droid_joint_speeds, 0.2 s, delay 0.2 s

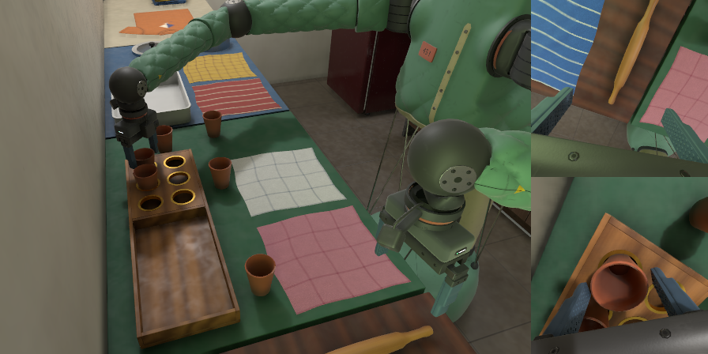R joints 86 31 -90 71 -93 87 -86, 967 -199 78, 0 -1 -100, -81 -59 0, 76. L joints 95 72 -85 104 94 -99 32, 719 520 235, 0 0 -100, 0 -100 0, 110. Torso joints 561. Base. Camera 1078 771 709, -35 -71 -61, -90 44 0

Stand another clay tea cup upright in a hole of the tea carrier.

[0.07, 0.31, 0.04, 0.34, 0.04, 0.07, 0.03, 0.22, 0.00, -0.01, 0.00, 0.00, 0.00, -0.01, 0.01, 0.00, -0.001, 0.000, 0.000, 0.00]
